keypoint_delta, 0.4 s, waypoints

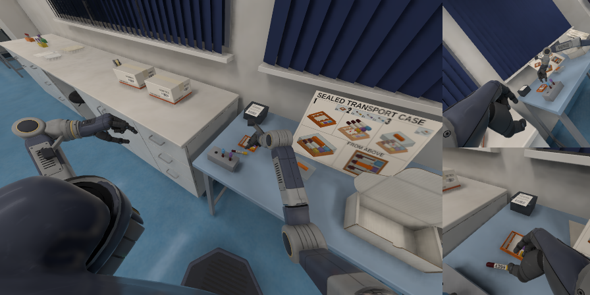R 131 527 485, -46 87 17, 43 5 90, 13, tips 15 27 124, 16 66 125, 7 44 74, -10 40 66, -22 39 60. L -345 389 400, 57 78 26, -71 62 -32, 23, tips 15 -20 124, 15 -73 125, 6 -43 74, -10 -41 66, -21 -39 60. Base. Head 20 48. Camera 596, 0 75 66, 100 0 0

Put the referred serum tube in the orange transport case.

R468513508529516474518512487t500500500i500501500r500500500l500500500 L500500500497503499503498502t500500500i499500500m500499500r500500500l501500500 B500500500
